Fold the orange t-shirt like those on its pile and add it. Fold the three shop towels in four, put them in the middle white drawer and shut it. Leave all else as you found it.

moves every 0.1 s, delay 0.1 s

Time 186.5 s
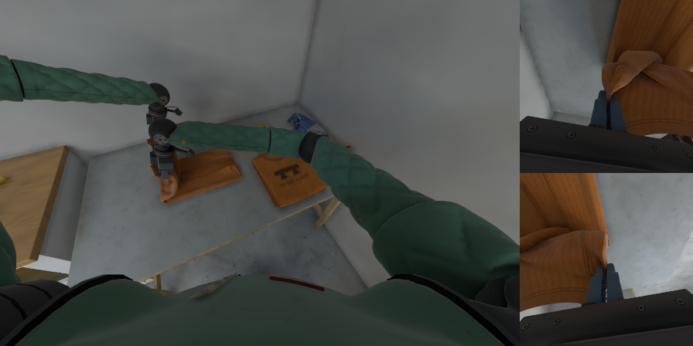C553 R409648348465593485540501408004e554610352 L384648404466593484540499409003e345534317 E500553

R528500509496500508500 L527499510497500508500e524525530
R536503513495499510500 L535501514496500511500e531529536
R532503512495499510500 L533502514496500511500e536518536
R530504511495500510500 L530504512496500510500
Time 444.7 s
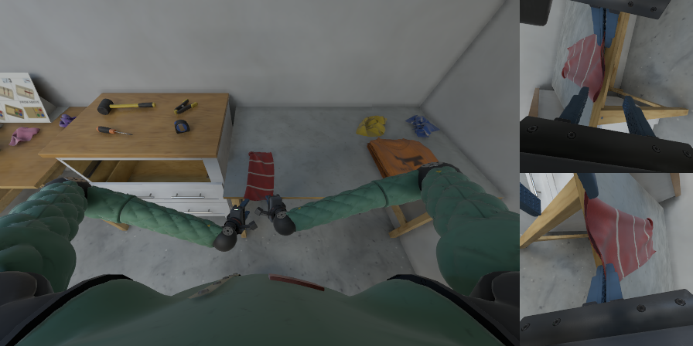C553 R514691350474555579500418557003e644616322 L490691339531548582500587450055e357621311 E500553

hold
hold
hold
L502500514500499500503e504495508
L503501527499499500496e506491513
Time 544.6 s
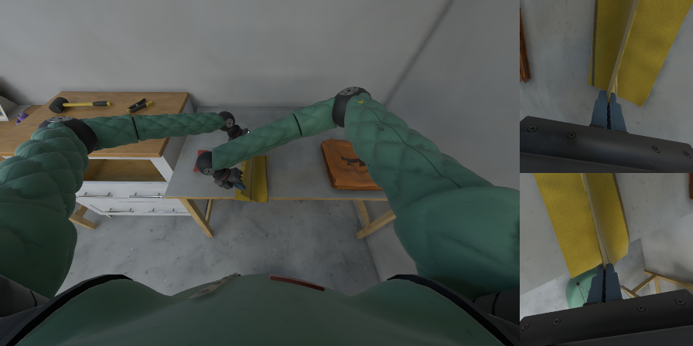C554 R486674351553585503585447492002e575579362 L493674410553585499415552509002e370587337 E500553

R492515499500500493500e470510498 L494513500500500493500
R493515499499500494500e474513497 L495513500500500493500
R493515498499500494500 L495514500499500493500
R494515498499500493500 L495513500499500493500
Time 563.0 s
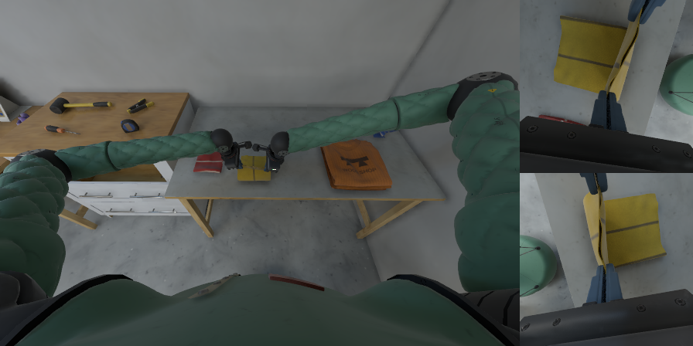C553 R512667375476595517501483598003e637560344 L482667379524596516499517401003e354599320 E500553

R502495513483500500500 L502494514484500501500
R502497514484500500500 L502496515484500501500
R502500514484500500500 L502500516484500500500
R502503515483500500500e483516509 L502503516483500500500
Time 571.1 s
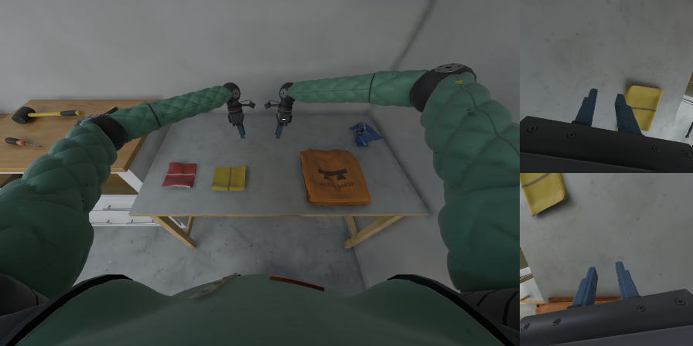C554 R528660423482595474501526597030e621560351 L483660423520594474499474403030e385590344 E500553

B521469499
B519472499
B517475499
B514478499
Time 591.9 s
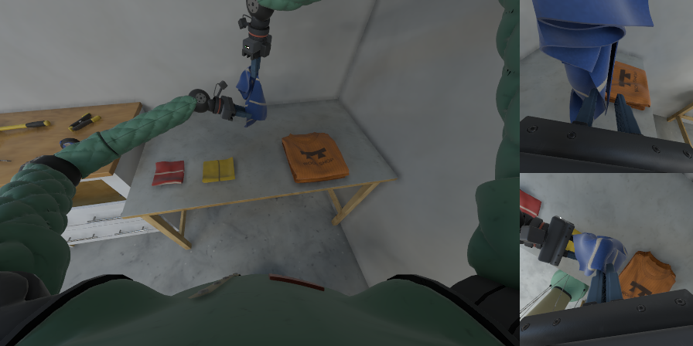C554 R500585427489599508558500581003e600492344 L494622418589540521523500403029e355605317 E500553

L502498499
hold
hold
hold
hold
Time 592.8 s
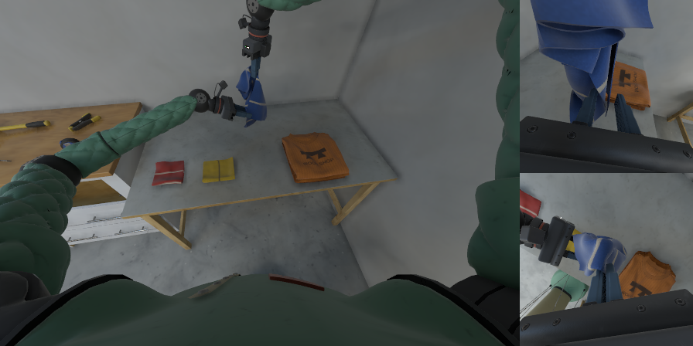C554 R500585427489599508558500581003e600492344 L494621418589540521523500403029e355605317 E500553

L480488494
L484490494500500500503
L490494495
L494497495500501501497e500499500
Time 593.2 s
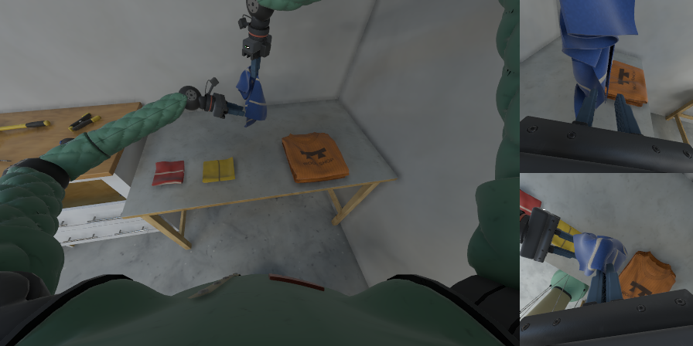C554 R500585427489599508558500581003e601492344 L486617416589540521523500403032e350603313 E500553

L499499492
L501499489500500500500
hold
L500498496
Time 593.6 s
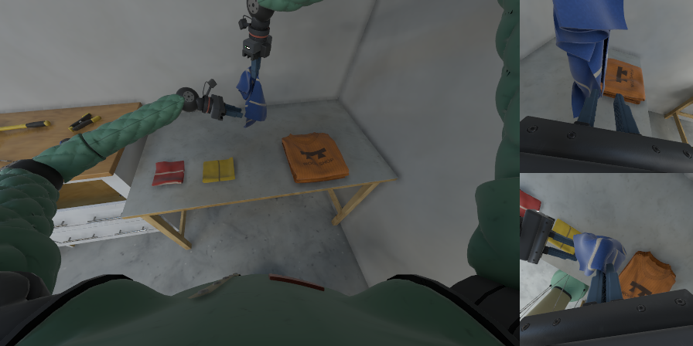C554 R500586427489599508558500581003e600492344 L485618413589541521523500403026e348602311 E500553

hold
hold
hold
hold
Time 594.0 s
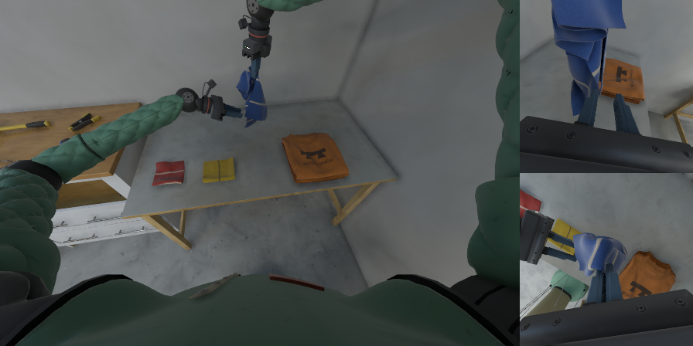C554 R500585427489599508558500581003e600492344 L484618413589541521523500403026e348602310 E500553

hold
hold
hold
hold
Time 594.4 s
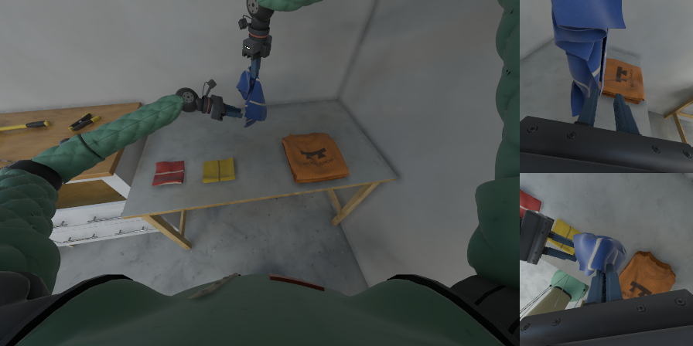C554 R500585427489599508558500581003e600492344 L484618413589541521523500403026e348602310 E500553

hold
hold
L505502500501501499500
L509506502501502498500
L511507502500502498500
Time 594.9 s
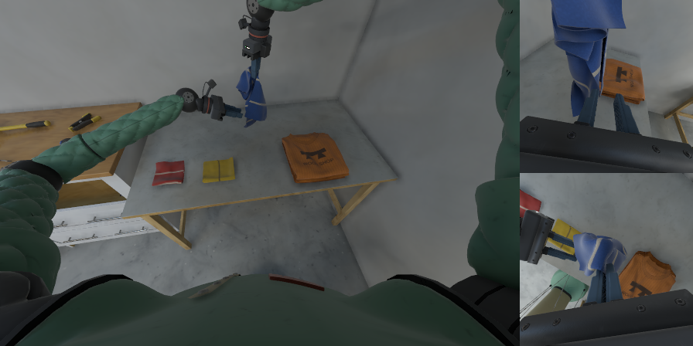C554 R500585427489599508558500581003e600492344 L485618413589540521522500403026e348603310 E500553

L510505501500502498500
L509502500
L509500499
L508499498
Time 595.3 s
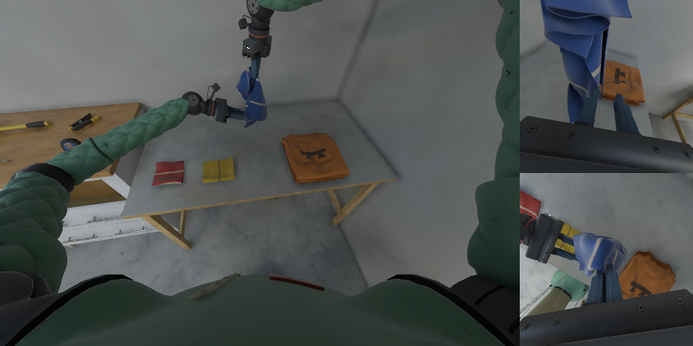C554 R500586427489599508558500581003e600492344 L489621414591537518519500402026e352607312 E500553

L507499496
L505498494
L504497492
L503497491e502500502
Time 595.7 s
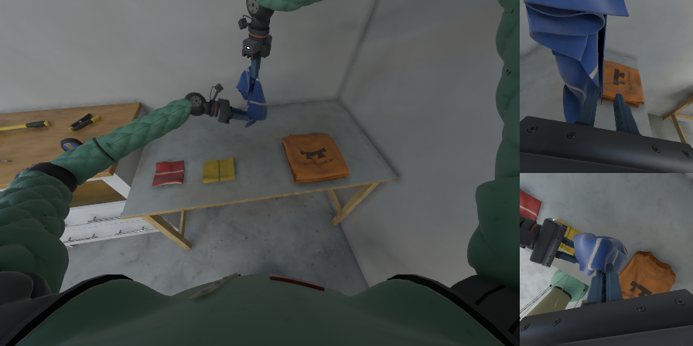C554 R500585427489599508558500581003e600492344 L491622413591537518520500402026e353608313 E500553

L504497491
L507498494
L509499497
L510498499
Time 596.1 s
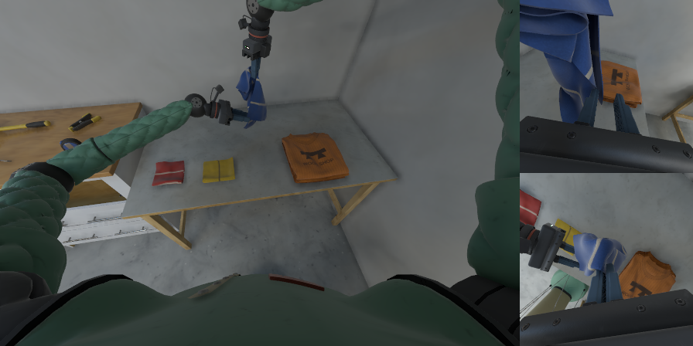C554 R500586427489599508558500581003e600492344 L493621410591537518520500402026e352606312 E500553

L510498499
hold
hold
hold
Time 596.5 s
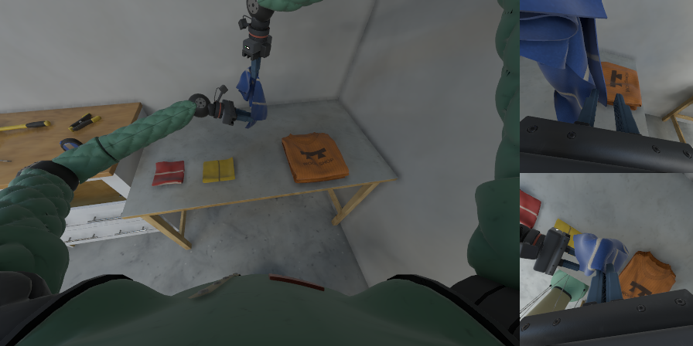C554 R500586427489599508558500581003e600492344 L496621410591537518520500402026e353607314 E500553

hold
hold
hold
hold
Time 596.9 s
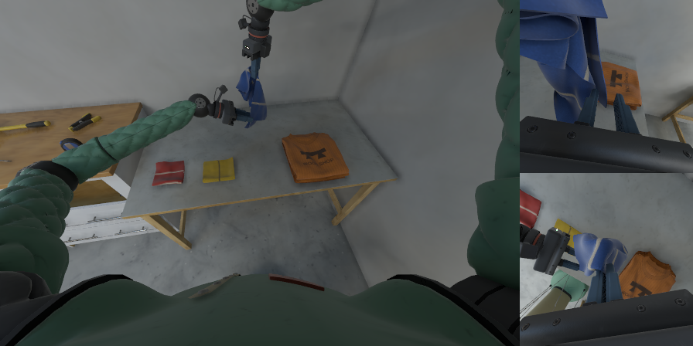C554 R500586427489599508558500581003e600492344 L496621410591537518520500402026e353607314 E500553

hold
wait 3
L502498501
L503497504
L503496505
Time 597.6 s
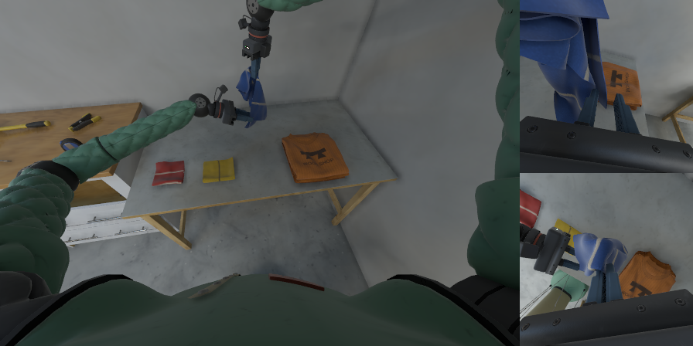C554 R500586427489599508558500581003e600492344 L496621411591537518520500402026e354607314 E500553

L503497505
L505498503
L507500502
L508500501
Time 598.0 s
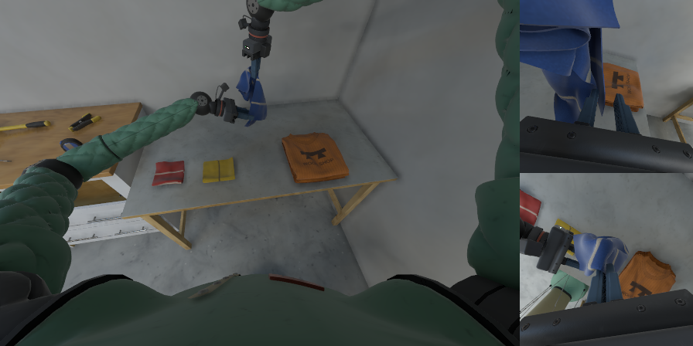C554 R500586427489599508558500581003e600492344 L497621413591537518520500402026e355607316 E500553

L507500500
L505500500
hold
hold
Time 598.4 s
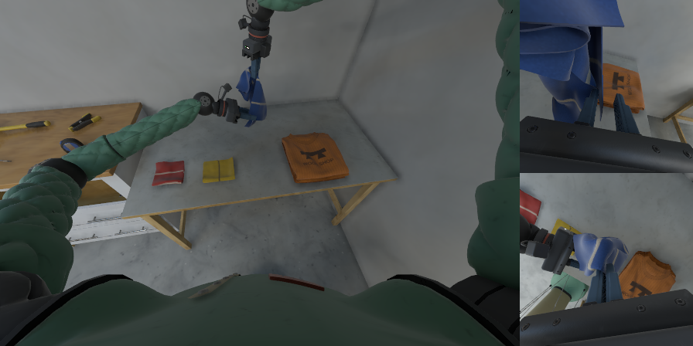C554 R499586427489599508558500581003e600492344 L500621414591537518520500402026e357608317 E500553

hold
hold
hold
hold
L498497498
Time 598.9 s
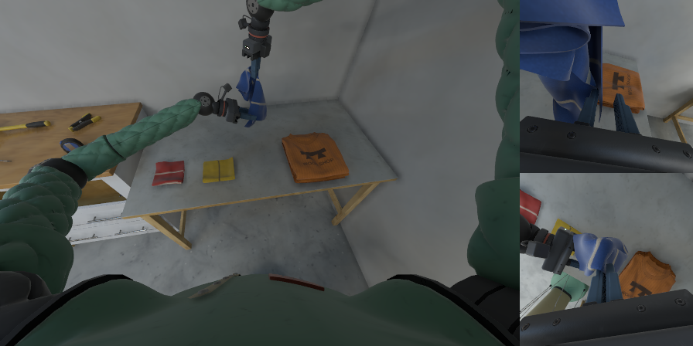C554 R499586427489599508558500581003e600492344 L500621414591537518520500402026e357608317 E500553

L496496498500500500492e501499502
L497497497e502500502
L500497497500500500484
L502498497
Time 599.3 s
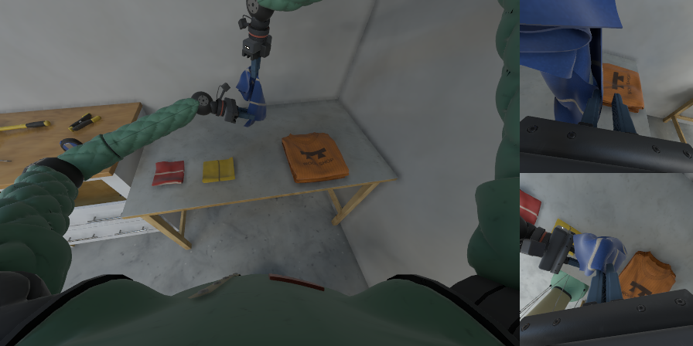C554 R499585427489599508558500581003e600492344 L498621413591537518520500402010e356607317 E500553

L502498497500500500495
L502499497500500500495
hold
hold
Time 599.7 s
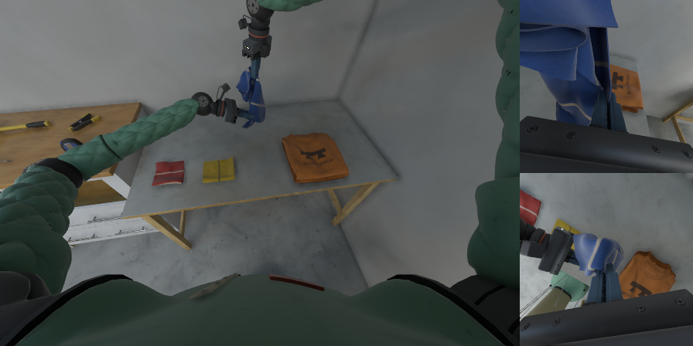C554 R500586427489599508558500581003e600492344 L498621413591537518520500402002e356607316 E500553

L501498498
hold
hold
hold
hold
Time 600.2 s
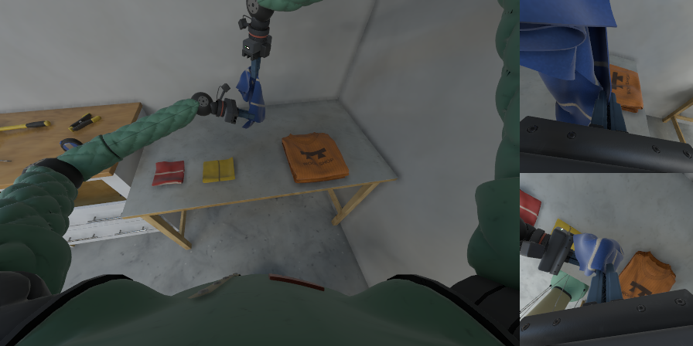C554 R500586427489599508558500581003e600492344 L498621412591537518520500402002e355607316 E500553

hold
hold
hold
hold
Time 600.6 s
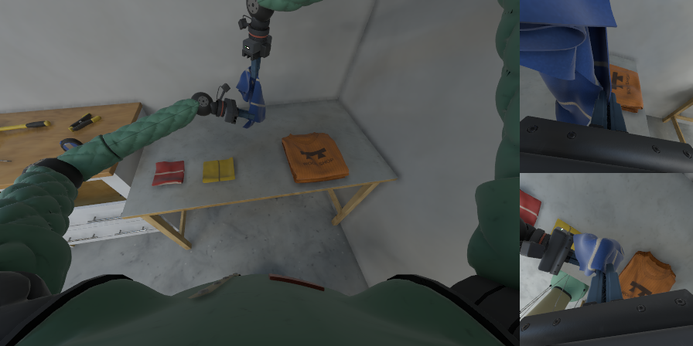C554 R500586427489599508558500581003e600492344 L498621412591537518520500402002e355607316 E500553

hold
hold
hold
hold
R505501499 L489493496500501504500
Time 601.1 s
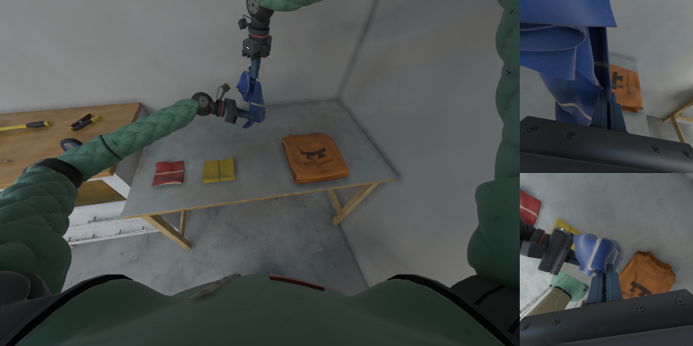C554 R500586427489599508558500581003e600492344 L498621412591537518520500402002e355607316 E500553

R508504500 L477487494499502508500
R508504499 L474483494499502509500
R508502499500500500514 L477485494498502510500
R508500500500500501505 L481485495498502510500e495477506
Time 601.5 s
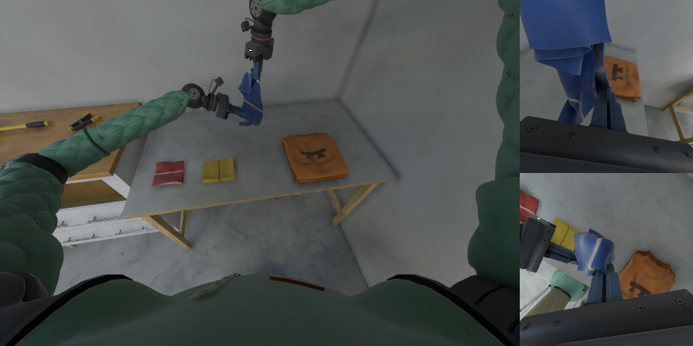C554 R502588427489599508558500581003e602493344 L489616410587547515517500401002e351600315 E500553

R507499500500499501511 L484484496499503509500
R506498499501498501500 L487485497499504509500
R505496499501498501525 L488486498499504509500
R505495499501498502500 L490484499499504509500
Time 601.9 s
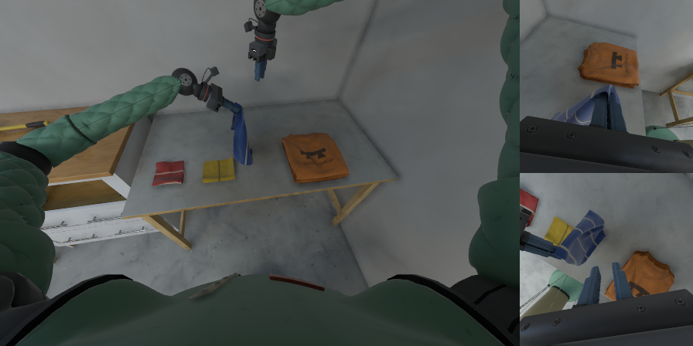C554 R504588428488599509557500582031e605494344 L482610409580558511513500401002e347590315 E500553

R506496499502497502500 L492484499499505510500
R510498500503494506500e513514502 L495484499500506512500
R515500501504492510500 L496483500500507513500
R522503501505491512500 L498482501501508514500
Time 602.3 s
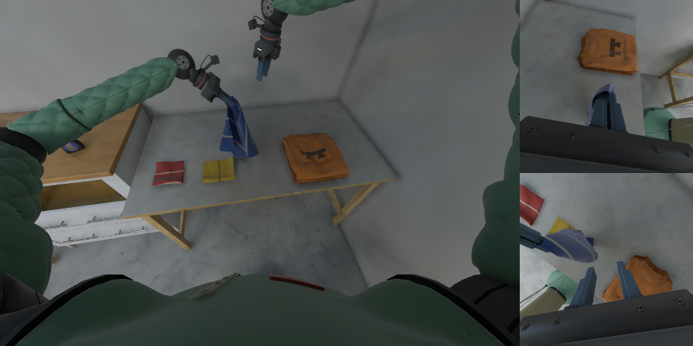C554 R507587428480597511551501586034e611495343 L478604410571571504505501400002e349582320 E500553

R527505501505491513505 L499481502501509515500
R529506501505491513500e540537496 L499482502501508515500
R530508501505490513500e540540494 L497481503501508515500
R529509500506490513497e538544493 L497481502501508515500
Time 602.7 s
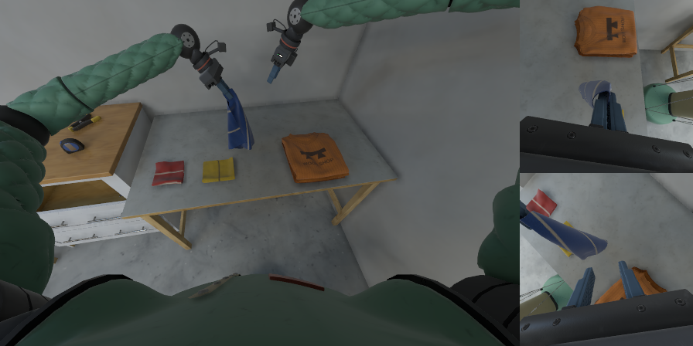C554 R518590429461591514538502593039e629507338 L476597411554584497492502400002e353573327 E500553

R526510499506491513500e535547493 L498483502501508515500e523476523
R522511498505491513500e530549494 L499483503502508515500
R516511497504491513500e522548497 L499485502502508515500
R512514496503491514500e518552498 L499487502503508514500
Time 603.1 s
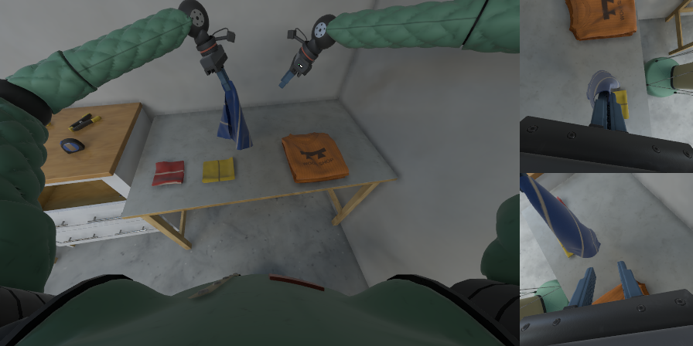C554 R528595429443581514524501597036e646523333 L475590413534594494480501402002e360561335 E500553

R509515495502491515500e514553499 L500487502505508513500
R507518494501491515500 L499488502505508513500
R506519493500492514503 L499488502505508513500
R506524491500492514500 L498489502505508513500
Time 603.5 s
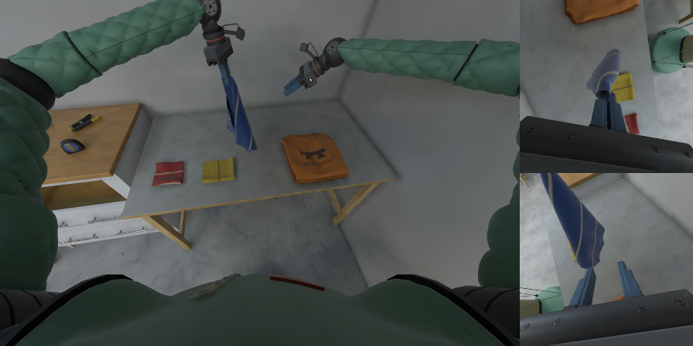C554 R532603427425566506510502599036e655543329 L475585414514599497468502405002e366553340 E500553

R505524490501491515495e500552500 L499489502505508512500
R504527488501491515500 L499489502505508512500
R504528488501492515500 L498491502505508513500
R503531488501491515500e491551501 L498491501505508513500
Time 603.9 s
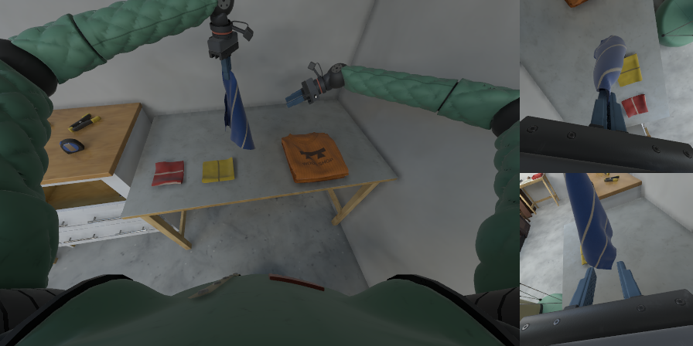C554 R535614423413549497497502600034e659563326 L474581415495600504456501410002e372545343 E500553

R501530488500492514500 L498492501505507512500
R499518492500495509500 L499495500503504507500
L499498499501502502500
hold
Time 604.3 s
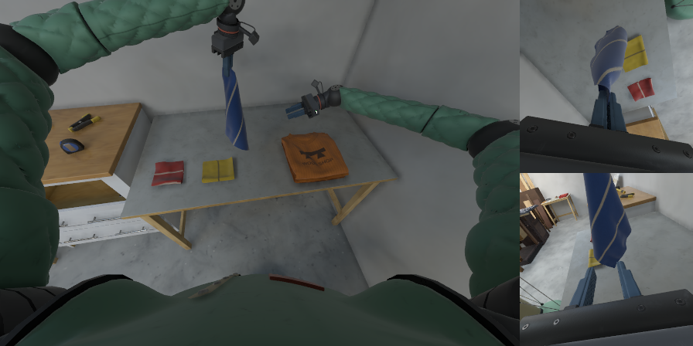C554 R535624420407534488487500599034e658580323 L474579416482598510449499414002e375540345 E500553

hold
hold
hold
R499499500 L499499499
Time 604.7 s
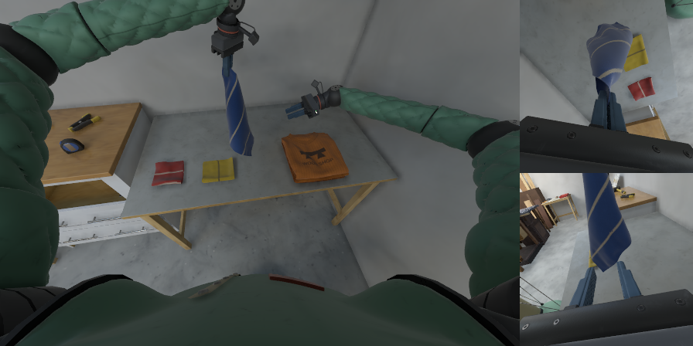C554 R536624420407534488487500599034e658580324 L474579416482598510449500414002e376540345 E500553

R498499500
hold
hold
hold
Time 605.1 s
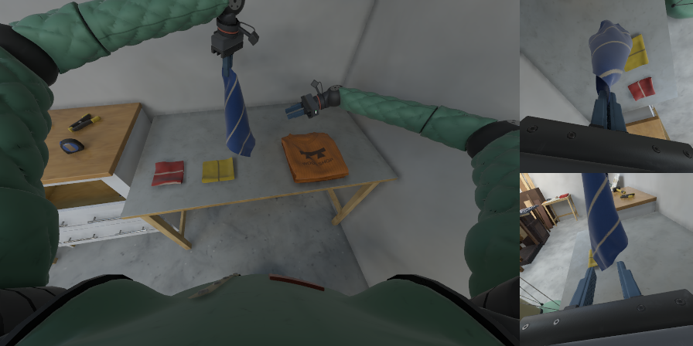C554 R535624420407534488487500599034e658580324 L474579416482598510449500414002e376540345 E500553

hold
R499499499
L499499499
hold
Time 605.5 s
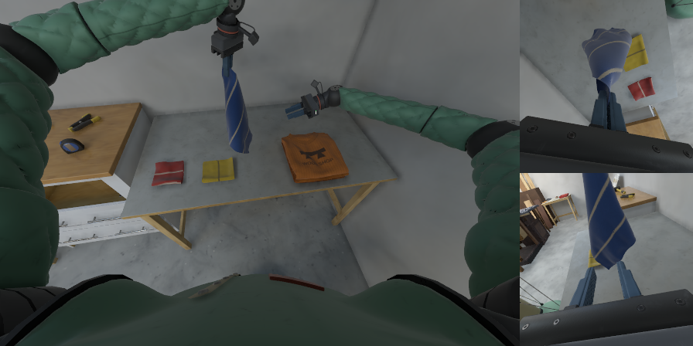C554 R535624420407534488487500599034e658580324 L474579416482598510449500414002e376540345 E500553

hold
hold
hold
hold
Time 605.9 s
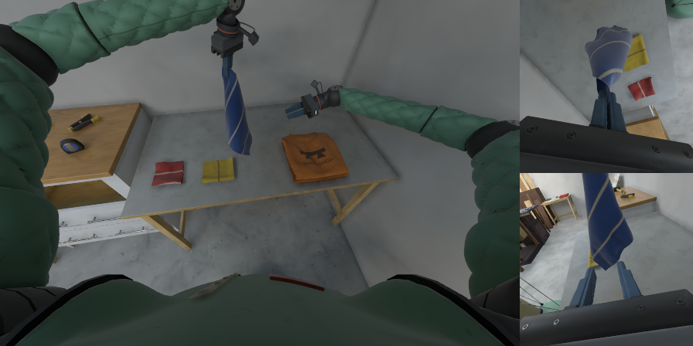C554 R535624420407534488487500599034e658580324 L474579416482598510449500414002e376540345 E500553

hold
hold
hold
hold
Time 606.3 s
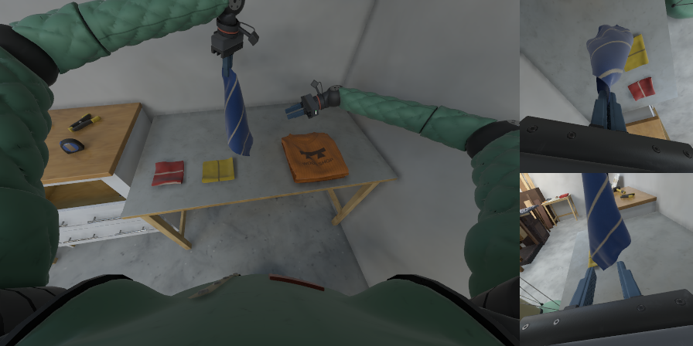C554 R535624420407534488487500599034e658580324 L474579416482598510449500414002e376540345 E500553

hold
hold
hold
hold
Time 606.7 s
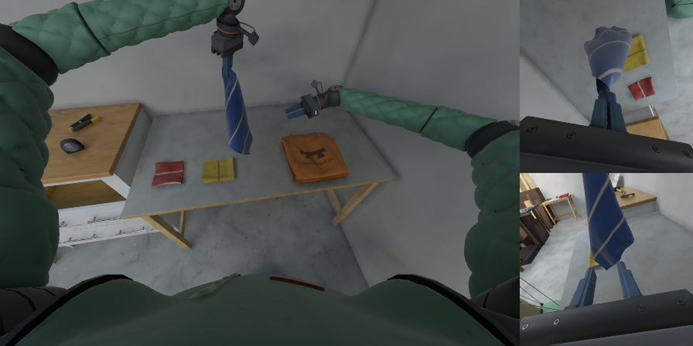C554 R535624420407534488487500599034e658580324 L474579416482598510449500414002e376540345 E500553

hold
hold
hold
hold
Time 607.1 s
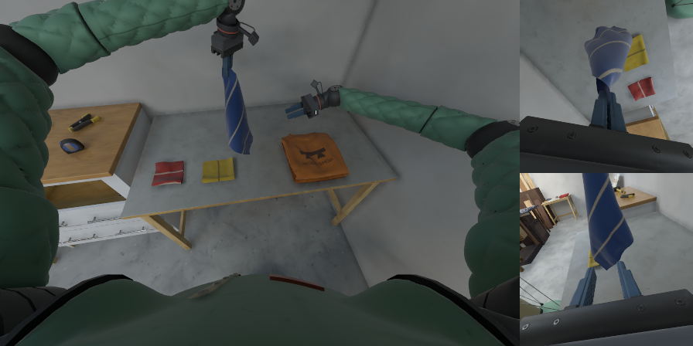C554 R535624420407534488487500599034e658580324 L474579416482598510449500414002e376540345 E500553

hold
hold
hold
hold
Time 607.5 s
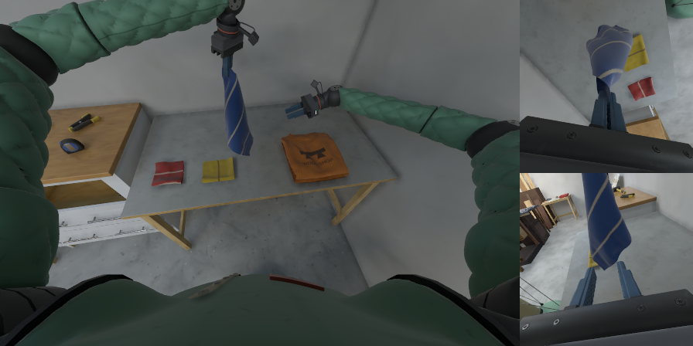C554 R535624420407534488487500599034e658580324 L474579416482598510449500414002e376540345 E500553

hold
hold
hold
hold
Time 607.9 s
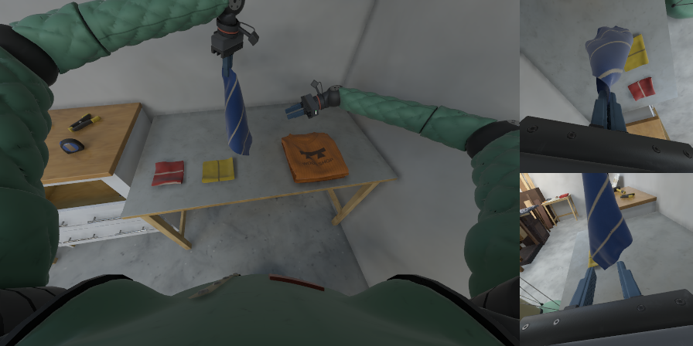C554 R535624420407534488487500599034e658580324 L474579416482598510449500414002e376540345 E500553

hold
hold
hold
hold
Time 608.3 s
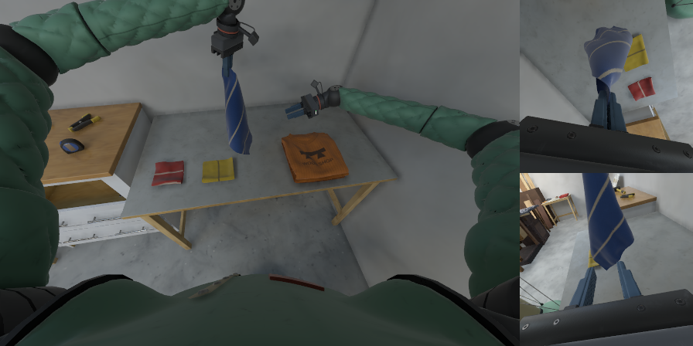C554 R535624420407534488487500599034e658580324 L474579416482598510449500414002e376540345 E500553

hold
hold
hold
hold
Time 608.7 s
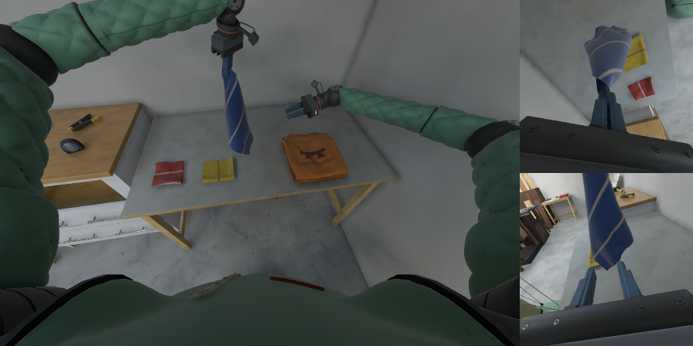C554 R535624420407534488487500599034e658580324 L474579416482598510449500414002e376540345 E500553

hold
hold
hold
hold
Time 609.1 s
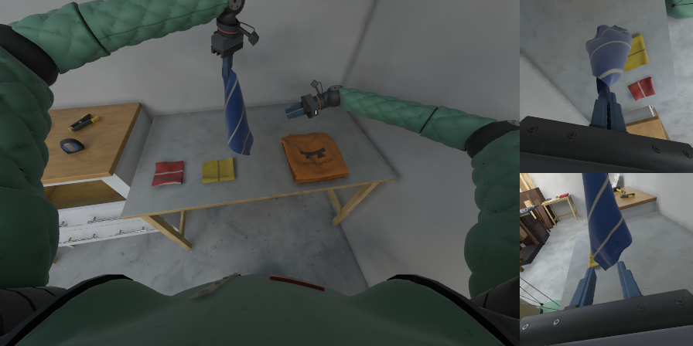C554 R535624420407534488487500599034e658580324 L474579416482598510449500414002e376540345 E500553

hold
hold
hold
hold
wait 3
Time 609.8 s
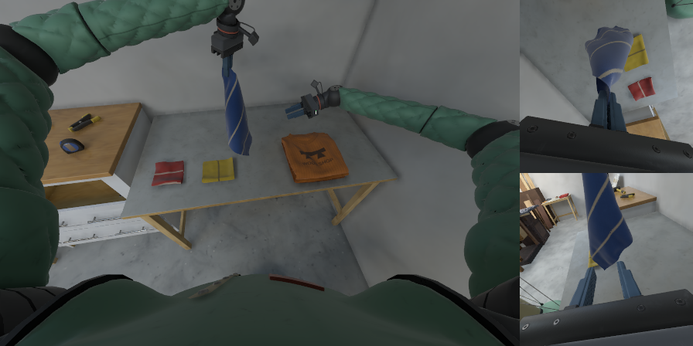C554 R535624420407534488487500599034e658580324 L474579416482598510449500414002e376540345 E500553

hold
hold
hold
hold
